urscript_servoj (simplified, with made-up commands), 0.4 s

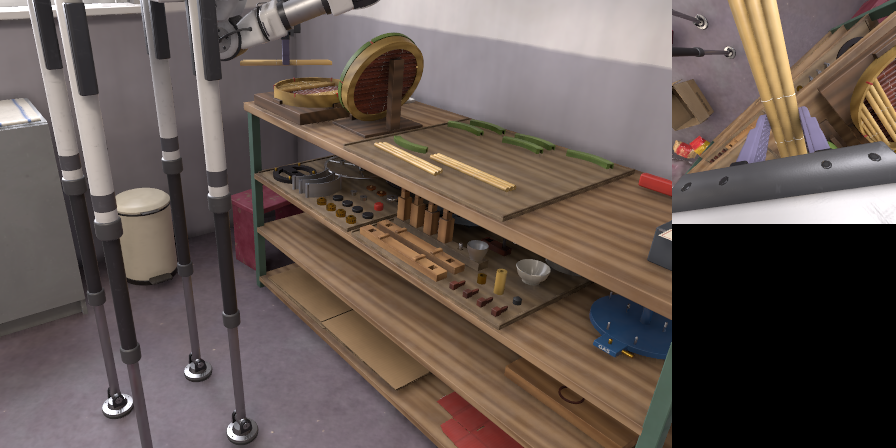R joints 46 109 -72 139 -64 87 -55, 497 140 1052, -1 -1 -100, 50 87 -1, 38. Torso joints 672. Base. Camera -412 -1375 1365, 53 72 -44, 81 -58 2
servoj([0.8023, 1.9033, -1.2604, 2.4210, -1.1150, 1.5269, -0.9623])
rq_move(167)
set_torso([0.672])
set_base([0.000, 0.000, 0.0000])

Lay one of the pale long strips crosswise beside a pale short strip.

servoj([0.4509, 1.8590, -1.4855, 2.1328, -1.2755, 1.4856, -1.1635])
rq_move(188)
